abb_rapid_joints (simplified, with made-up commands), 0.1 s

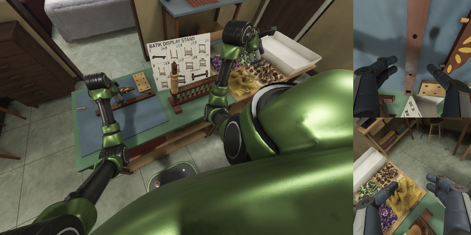R joints 31 34 126 -45 -97 144, 387 -618 318, -38 -65 -65, -72 65 -23, 58, tips 0 -38 145, 12 37 147, -12 37 147. L joints -12 30 96 0 -85 -165, 663 77 73, 0 -17 -98, 100 0 0, 62, tips 0 40 145, 12 -39 147, -12 -39 146. Torso joints 485. Base. Head -26 61. Camera 93 -30 673, 43 -21 -88, -43 -90 0
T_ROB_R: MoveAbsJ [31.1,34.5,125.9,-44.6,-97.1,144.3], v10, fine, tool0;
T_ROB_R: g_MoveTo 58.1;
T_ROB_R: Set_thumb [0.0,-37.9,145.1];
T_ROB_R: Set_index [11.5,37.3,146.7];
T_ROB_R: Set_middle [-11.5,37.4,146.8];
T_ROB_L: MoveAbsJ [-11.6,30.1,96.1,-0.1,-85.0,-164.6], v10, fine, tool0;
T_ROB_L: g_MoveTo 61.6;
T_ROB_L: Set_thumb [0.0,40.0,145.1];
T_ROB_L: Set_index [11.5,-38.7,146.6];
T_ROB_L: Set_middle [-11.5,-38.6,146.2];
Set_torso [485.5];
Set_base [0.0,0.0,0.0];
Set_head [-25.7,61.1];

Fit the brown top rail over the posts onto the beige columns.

T_ROB_R: g_MoveTo 59.0;
T_ROB_R: Set_thumb [0.0,-38.6,145.1];
T_ROB_R: Set_index [11.5,37.6,146.8];
T_ROB_R: Set_middle [-11.5,37.8,146.9];
T_ROB_L: MoveAbsJ [-11.9,28.9,94.8,-0.4,-82.5,-164.2], v80, fine, tool0;
T_ROB_L: g_MoveTo 52.0;
T_ROB_L: Set_thumb [0.0,35.9,145.1];
T_ROB_L: Set_index [11.5,-34.4,146.6];
T_ROB_L: Set_middle [-11.5,-34.3,146.2];
Set_base [-0.1,0.1,0.0];
Set_head [-25.6,61.1];
